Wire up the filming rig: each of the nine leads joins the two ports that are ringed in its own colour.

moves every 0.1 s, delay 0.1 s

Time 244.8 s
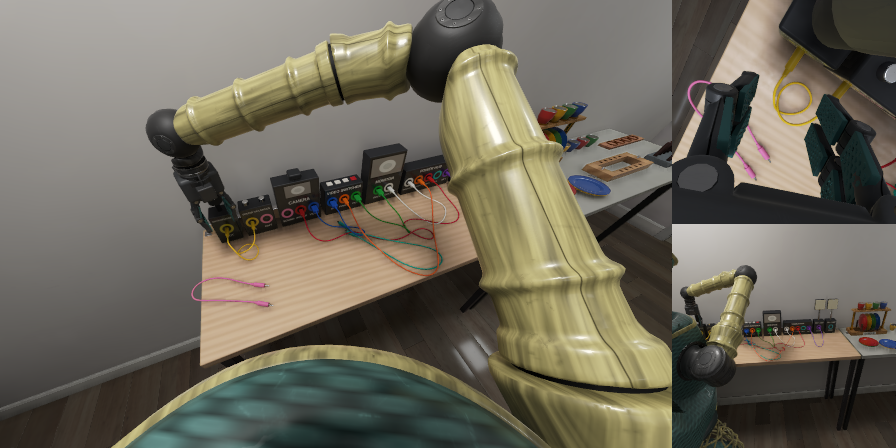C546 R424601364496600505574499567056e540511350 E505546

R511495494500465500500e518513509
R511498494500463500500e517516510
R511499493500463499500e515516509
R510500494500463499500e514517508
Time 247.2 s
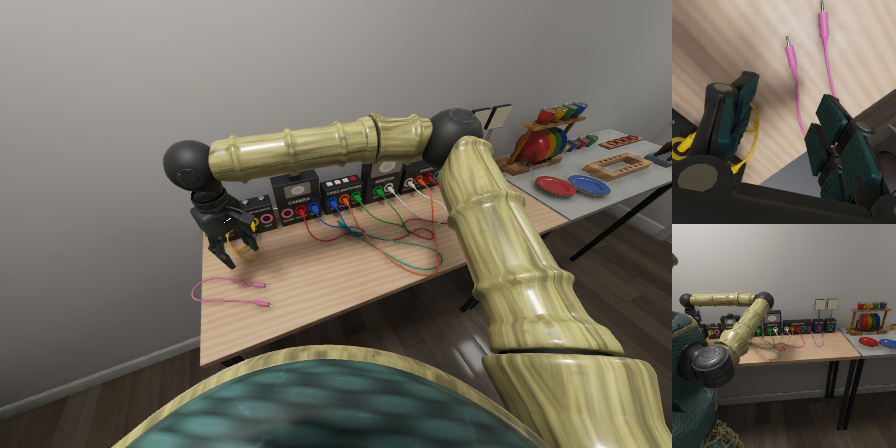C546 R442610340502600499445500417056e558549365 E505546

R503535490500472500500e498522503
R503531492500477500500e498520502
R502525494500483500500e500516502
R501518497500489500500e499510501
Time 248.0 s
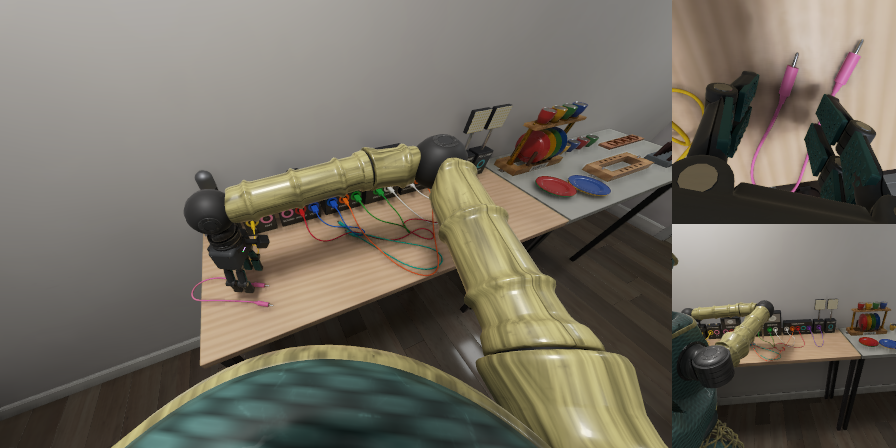C546 R443628335503600500491500400056e558562367 E505546

R500500500
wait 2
R500502500500500500461
R500505500
R500509500500501500500
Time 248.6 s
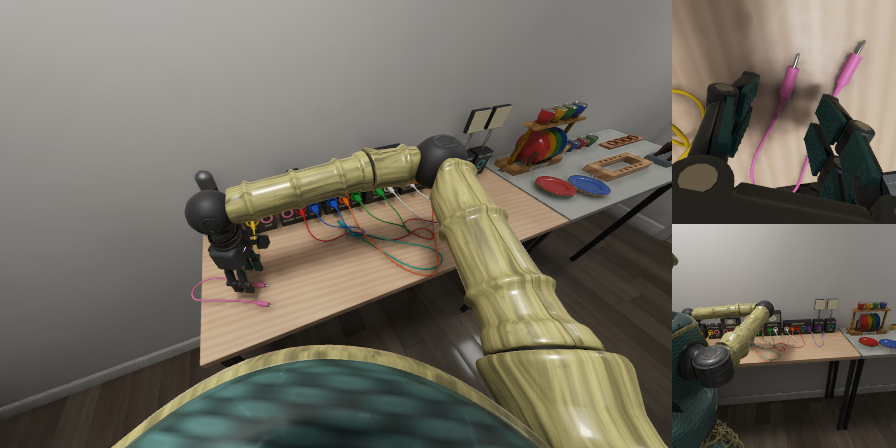C546 R444629335503600500491500400048e558562367 E505546

R500511499
R500512499e501510501
R500512500
R500510500500501500500
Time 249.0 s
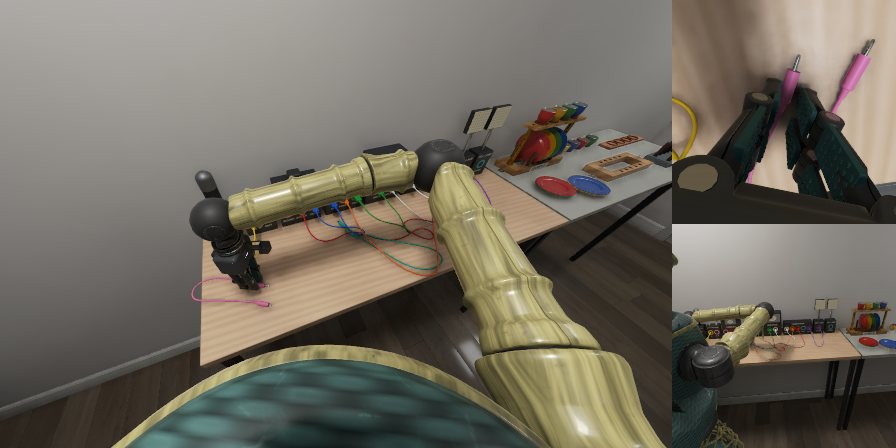C546 R444634335503600500490500401017e558565367 E505546

R500506500
R500502500
R500501500
R500500500500500500483
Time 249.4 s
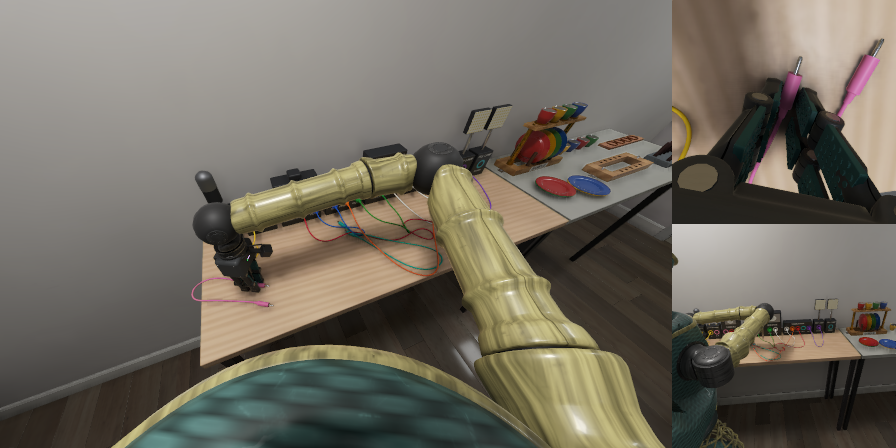C546 R444637335503600500489500401017e557567367 E505546

hold
hold
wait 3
R500499500
R500497500
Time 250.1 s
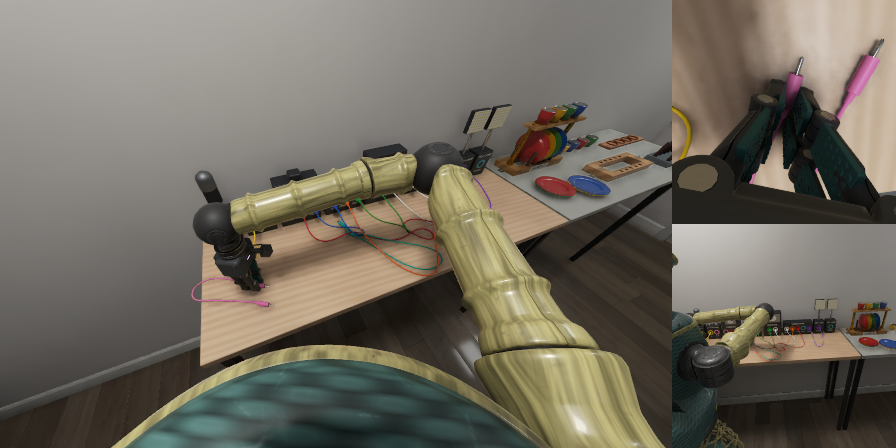C546 R444637335503600500489500401011e557566367 E505546

R500493499
R500487499e502496500
R500479500e501490499
R500471501500501500500e503484499
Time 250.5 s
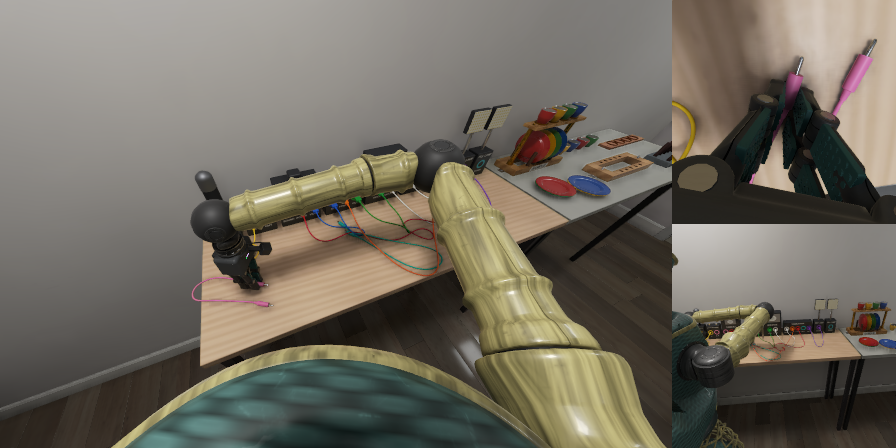C546 R444633335503600500489500401011e558565367 E505546

R500463501500504500500e501480498
R500458501500507500500e501476497
R500457503500512500500e504475497
R501459505500517500500e503475496
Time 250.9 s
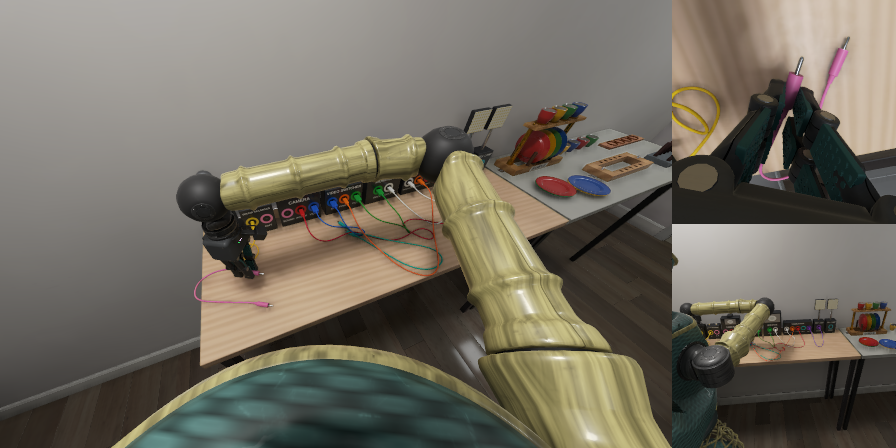C546 R444618336503600500483500401011e559556366 E505546

R502466508500522499500e504477496
R502473510499527500500e505481496
R503482512499531500500e508486497
R504489514500534500500e509488497
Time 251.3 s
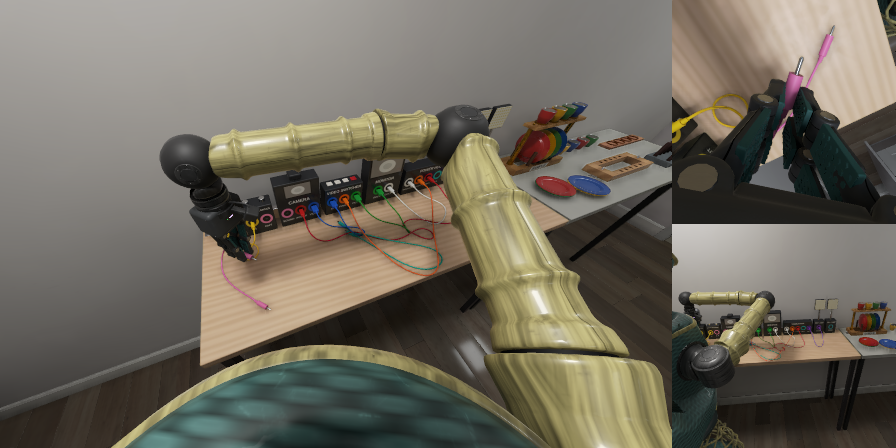C546 R444603339502600499452500412011e561546364 E505546

R504495515500536500500e509489497
R504498515500536500500e509489497
R505500515500536499500e509489497
R506500515500537499500e510491497
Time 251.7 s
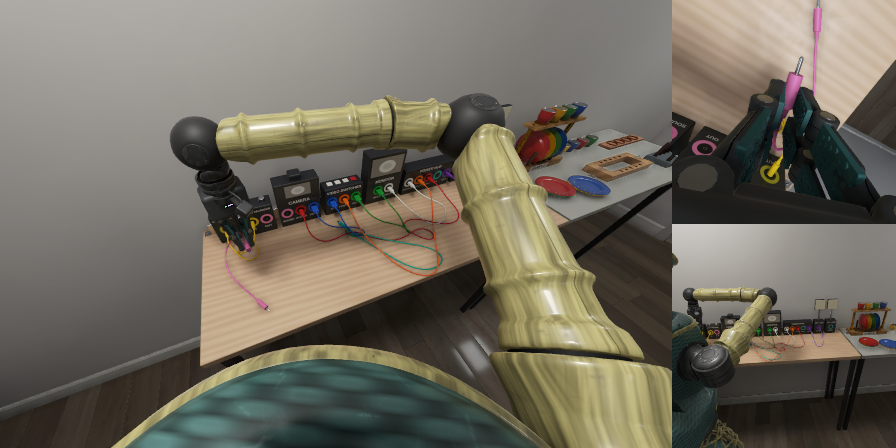C546 R446600345501600497414500449011e565541363 E505546

R506499513500537500500e510490496
R506500513500536500500e510489496
R506500512500537500500e509489496
R506500512500537500500e509489496
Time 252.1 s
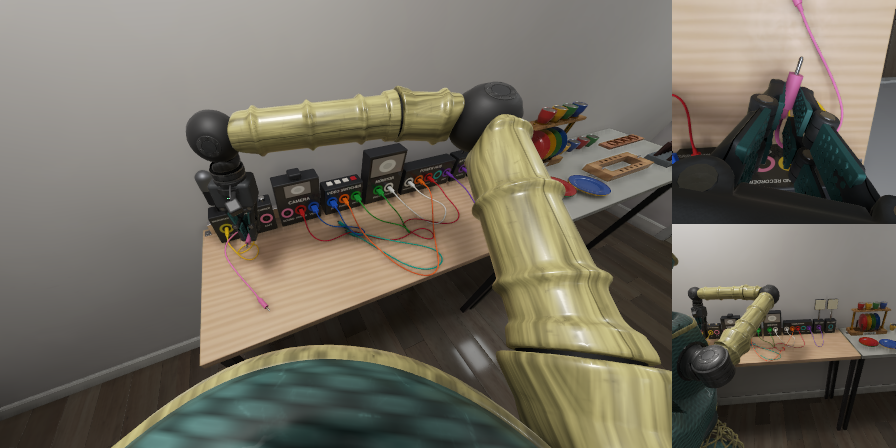C546 R449599352500600497400500503011e569537362 E505546

R506500511500537500500e508488495
R505499511500537500500e507487495
R505499510500537500500e506487495
R505499509500537500500e505487495
